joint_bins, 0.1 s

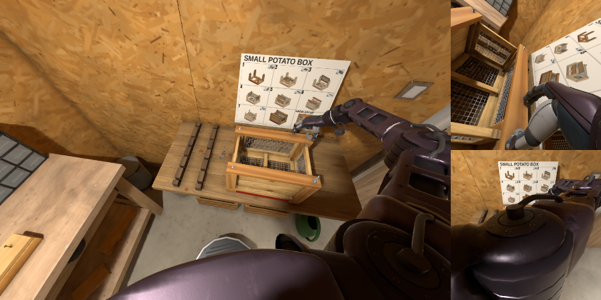R joints 70 67 -90 53 134 -56 -78, 496 -455 236, -1 0 -100, 71 71 -1, 69, tips 13 -3 104, 20 78 106, 5 78 105, -8 34 56, -18 33 50. Torso joints 923. Base. Head -11 54. Camera 123 -19 754, 57 -11 -81, -20 -98 0

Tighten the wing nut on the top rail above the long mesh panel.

126 129 130 124 130 125 123 209 128 128 128 128 128 128 128 128 128 128 128 128 128 128 128 128 128 128 128 128 128
